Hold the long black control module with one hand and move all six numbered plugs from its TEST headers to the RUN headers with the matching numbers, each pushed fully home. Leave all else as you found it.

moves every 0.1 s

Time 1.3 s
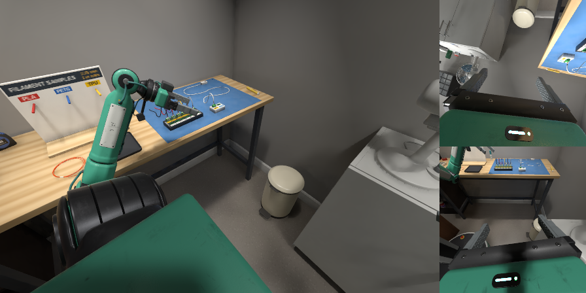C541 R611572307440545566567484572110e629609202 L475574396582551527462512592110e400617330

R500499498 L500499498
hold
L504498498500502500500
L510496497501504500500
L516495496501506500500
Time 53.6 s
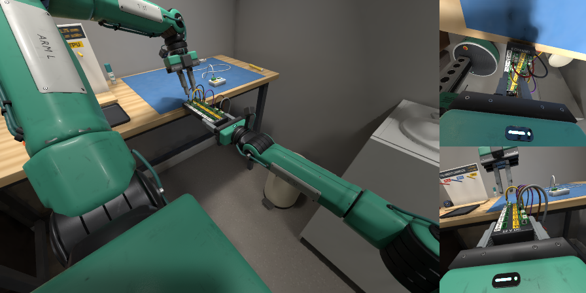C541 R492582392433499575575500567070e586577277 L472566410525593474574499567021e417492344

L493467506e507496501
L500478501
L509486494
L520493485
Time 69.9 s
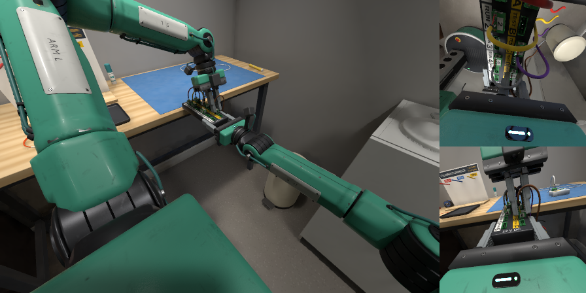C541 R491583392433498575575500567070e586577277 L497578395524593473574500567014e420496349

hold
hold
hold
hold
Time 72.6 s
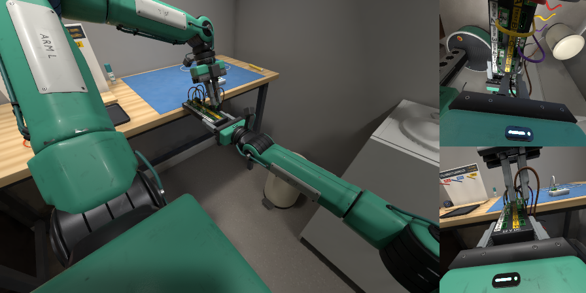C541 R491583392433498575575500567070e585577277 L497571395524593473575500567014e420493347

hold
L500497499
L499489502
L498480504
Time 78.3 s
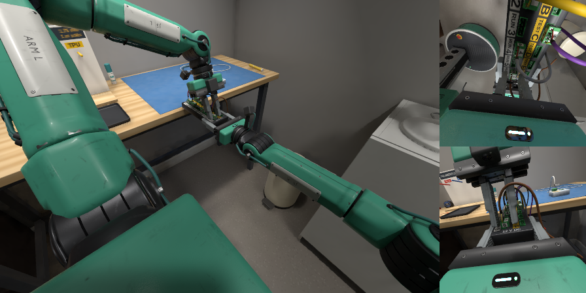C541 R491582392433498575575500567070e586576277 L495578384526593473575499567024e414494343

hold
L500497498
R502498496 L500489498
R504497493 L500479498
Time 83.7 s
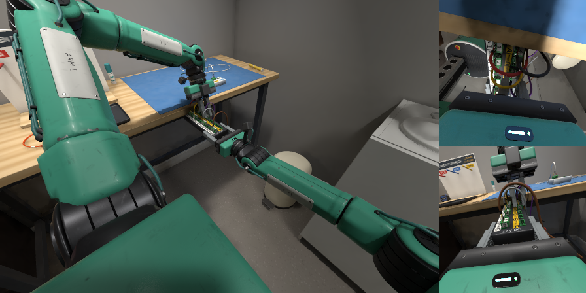C541 R492596392433499575575500567070e584580277 L487591406524593472575500567014e418505355

L500485499
L500480498
L500478498
L499484499
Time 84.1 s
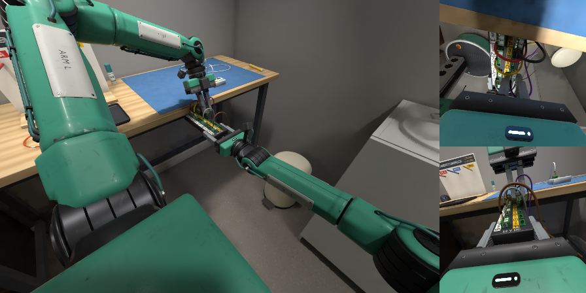C541 R492596392434499575575500566070e584581277 L487585406524593473575500567014e417503354

hold
L500498499
hold
hold
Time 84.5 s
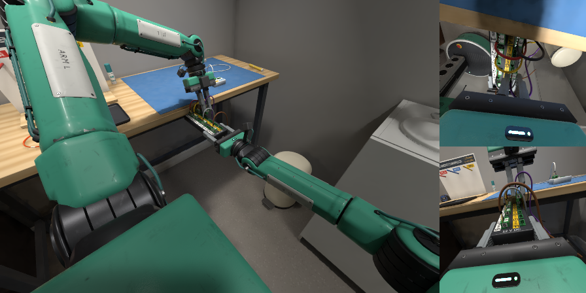C541 R492596392433499575575500567070e584580277 L487584406524593473575500567014e417503353

hold
hold
hold
hold
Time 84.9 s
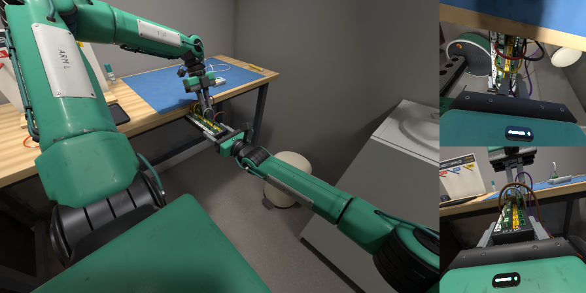C541 R492596392433499575575500567070e584580277 L487584406524593473575500567014e417503353

hold
hold
hold
hold
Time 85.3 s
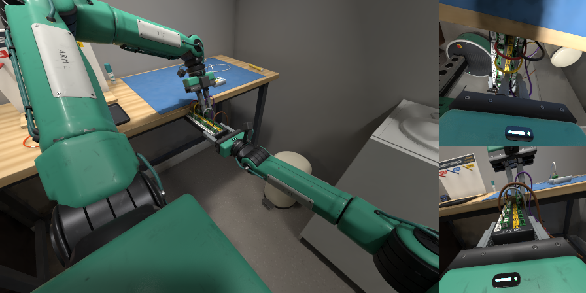C541 R492596392433499575575500567070e584580277 L487584406524593473575500567014e417503353

hold
hold
hold
hold
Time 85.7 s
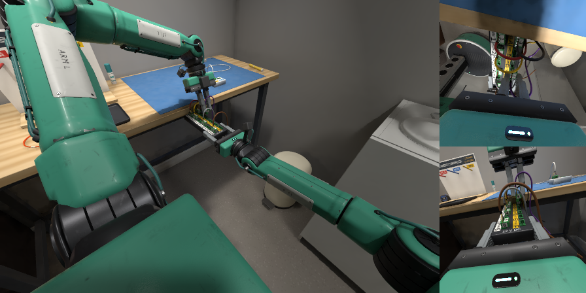C541 R492596392433499575575500567070e584580277 L487584406524593473575500567014e417503353

R501499496 L503490502
R503501494 L507482505e510495502
R506500492 L511476506e514492502
R506496491 L514474504e514492502
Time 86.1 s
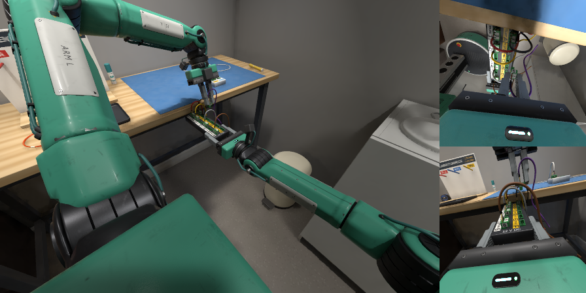C541 R493596390434499575575500566070e586582276 L491577409524593473575500567014e420501353

R504488493 L514471499e511491500
R501480496 L514469493e509489496
R499473497 L518467483501500499500e508485492
R499470497 L522467475e507483489
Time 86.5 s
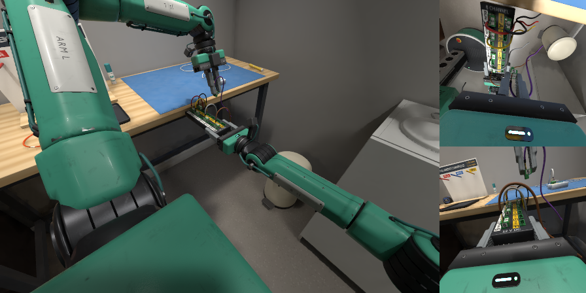C541 R494590389433499575575500567070e588582274 L497566406525593473575500567014e424495351

R500471498 L520471473e506485489
R498477500 L513479476e503489491
R496487503 L499491481
R493494505 L485500485
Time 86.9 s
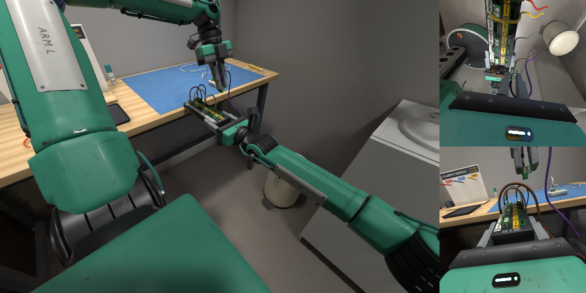C541 R493581390433499575575500567070e588579276 L501558396525593474575499567014e423490346

R493499505 L475507486
R494500503 L473512485
R498501500 L479518486e484506494
R499501499 L488523490
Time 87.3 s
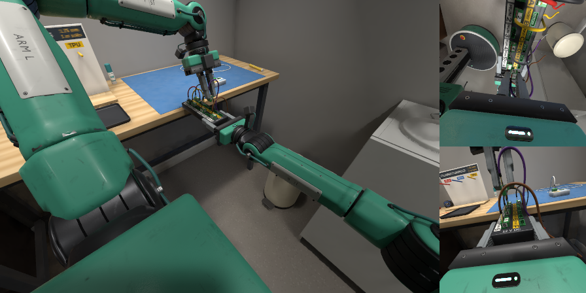C541 R492582392433499575575500567070e586576277 L492564391525593473575499567014e414492341

R501501498 L494524494
L497523497
L499517498500500500500
R499498498 L500511498
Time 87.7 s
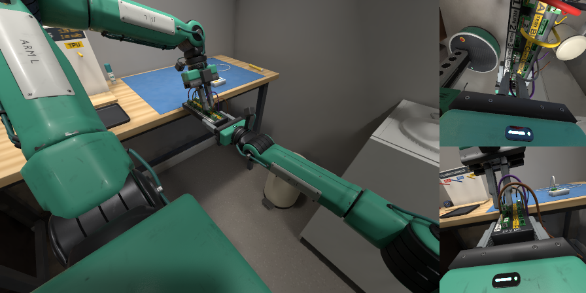C541 R492583392433498575575500567070e586576277 L491574390525593473575499567014e412495343

L500504499
hold
hold
hold
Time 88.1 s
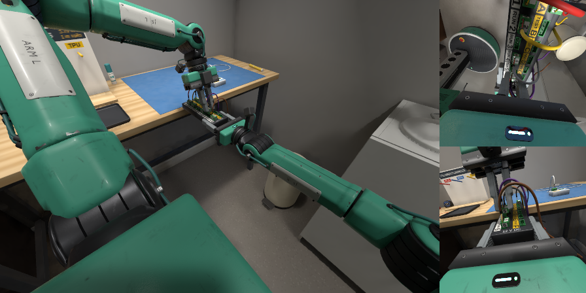C541 R492583392433498575575500567070e586576277 L491574390525593473575499567014e412496343

hold
hold
L500498499
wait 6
L500500498
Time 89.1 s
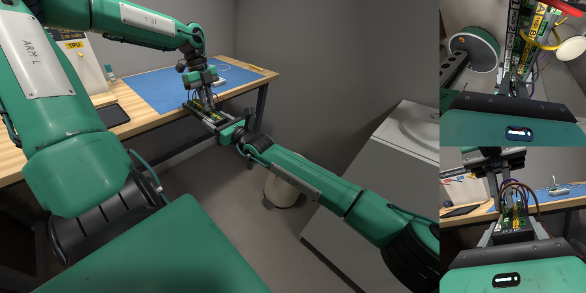C541 R492583392433498575575500567070e586576277 L491574390525593473575499567014e412496343

L500502497500500501500
L500503497
L500504498e504500503
R499497498 L499505498
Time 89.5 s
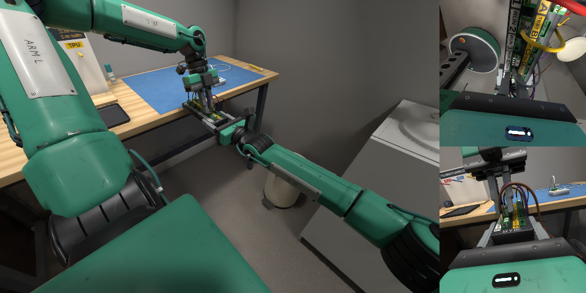C541 R492583392433498575575500567070e586576277 L491576390524593473575500567014e413496344

L499505498
R499496498 L499506498
R499495498 L499507498
L499509498501500500500
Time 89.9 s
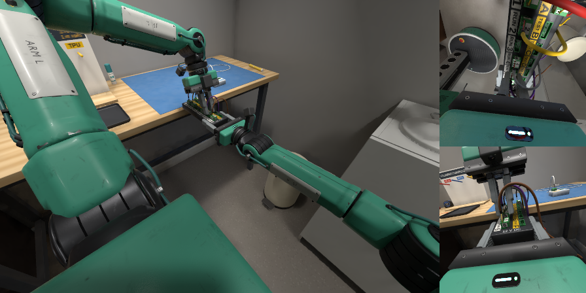C541 R491583392434498575575500566070e585577278 L491577390524593473575500567014e413496344

R499494498 L499511498
R499493498 L499512498500500500500
R500492498 L499513497500500500500
hold
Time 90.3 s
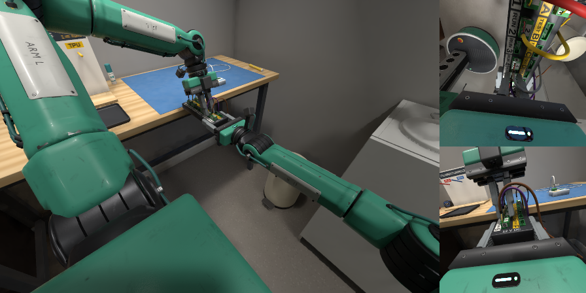C541 R491583392434498575575500566070e585576278 L491578390526593474574498567014e412497344

hold
hold
hold
hold
R499493498
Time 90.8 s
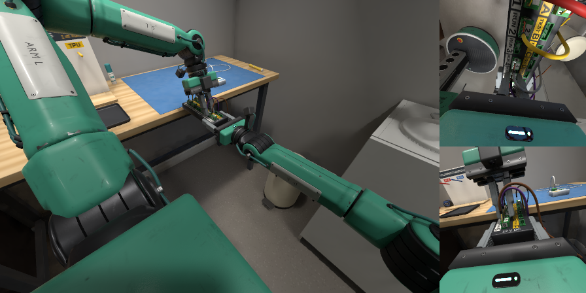C541 R492583392434499575575500566070e586576278 L491578390526593474574498567014e412497344

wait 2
R499495498 L499508498
R499496498 L499504498500500500500
R500497498 L500501498
R500499498 L500499498
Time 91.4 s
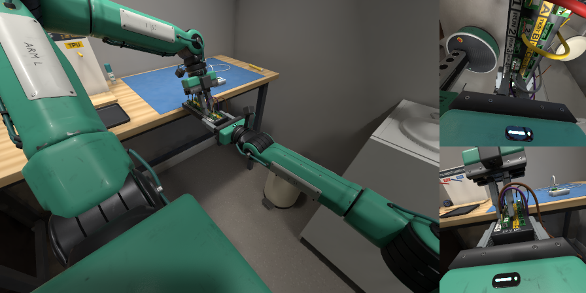C541 R491582392433499575575500567070e586576277 L491578390526593473574498567014e411497344

L500499498
L500499498500500500510
L500499498500500500507
hold
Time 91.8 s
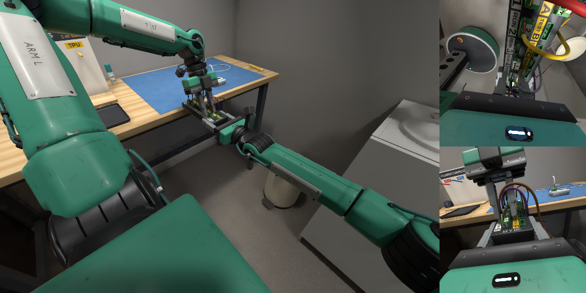C541 R491582392433499575575500567070e586575278 L491578390526593474574498567022e411497344

hold
R500499497 L500497499
R502498495 L500488499e502496498
R504496493 L499476499e503492495
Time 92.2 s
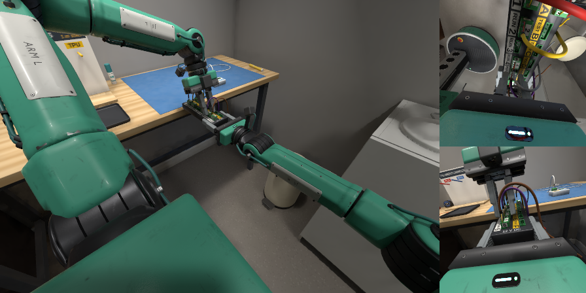C541 R492583392433499575575500567070e586577277 L491576390526593474574498567021e412496343

R506497490 L498464500e503490492
R505500490 L496459503500500501500
R504508493 L494468506
R500514496 L493484509499500501500
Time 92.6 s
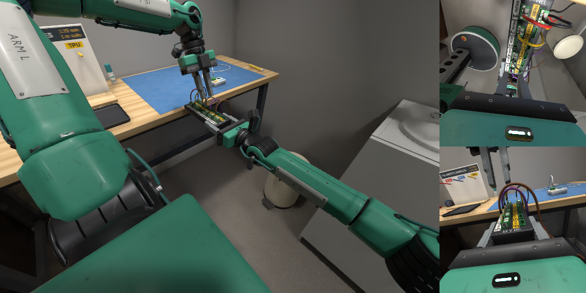C541 R494584389433499575575500567070e589581275 L489562392525593474574499567021e412492340

R499524498 L490505515
R499529498 L488519522
R499525499 L484519532e505515520
R498517500e493503502 L480510540e509515521
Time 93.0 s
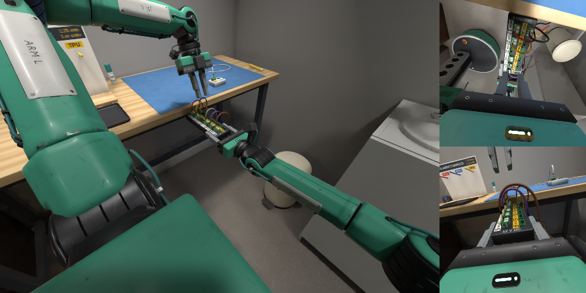C541 R494595389434498575575500566070e588582275 L484567401525593472574500567021e413497345

R496507501 L478503542e510516521
R495501504 L479501539e511516520
R495497505 L483501531
R495496503 L488503521
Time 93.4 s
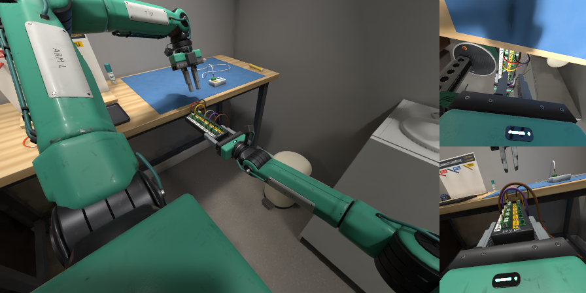C541 R492598391433499575575500567070e585581276 L475568418525593472574500567021e417503352

R497493500 L493505510
R499491499 L498507502
hold
L500501498
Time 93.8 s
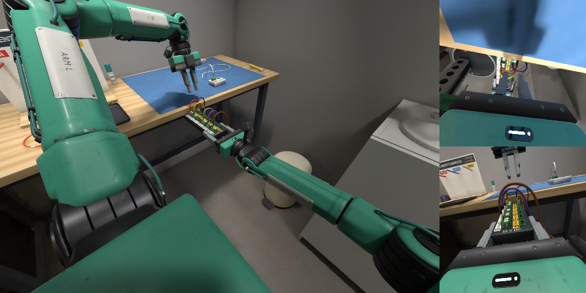C541 R492596392433499575575500567070e584580277 L474571421525593473574500567021e417505354

hold
hold
hold
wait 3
L500500498
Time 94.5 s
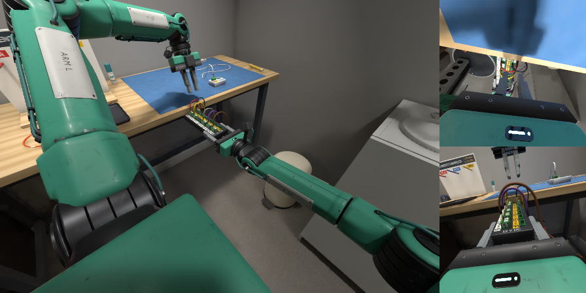C541 R492596392433499575575500567070e584580277 L473571421524593473574500567021e417505354

R500497497 L501507498
R501497496 L501515497
L502520496
L503521495
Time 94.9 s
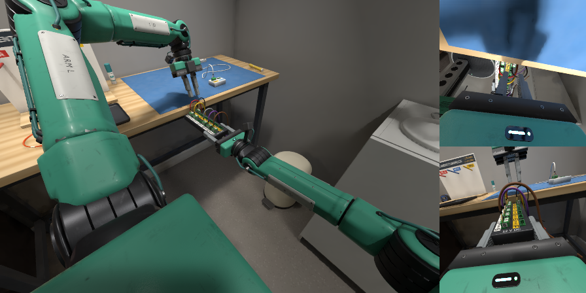C541 R492596391433499575575500567070e585581276 L474577421524593473574500567021e416507355

L504521493e501506505
R500498498 L506519491
R501497499502501501500 L506519490
L504519492
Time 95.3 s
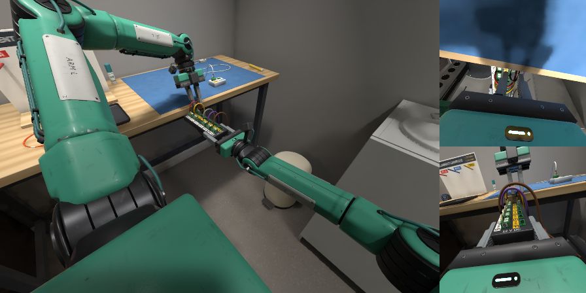C541 R492596391433499574574500567070e585580277 L477586418525593473574500567021e416509357

L503515494
L503510495
L502504498
hold
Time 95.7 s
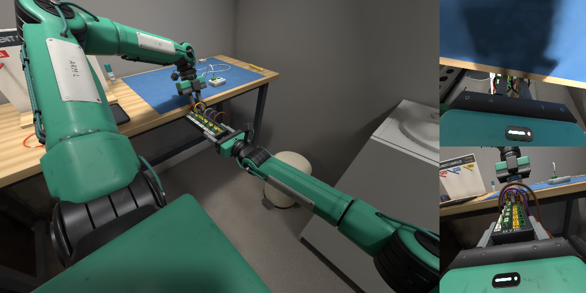C541 R492596391434499575575500566070e585582276 L478592417525593473574500567021e416511357

hold
L500498499
L500498499500500500479
hold
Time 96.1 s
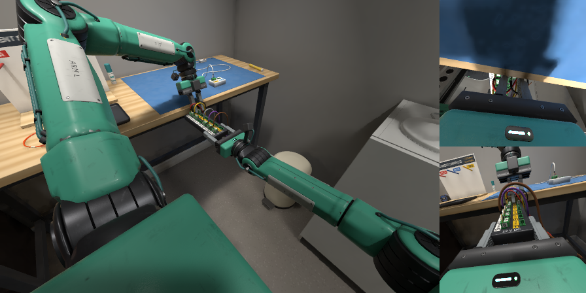C541 R492596391434499575575500566070e585581276 L478592417525593473574500567014e416511358

L500499498
hold
hold
hold
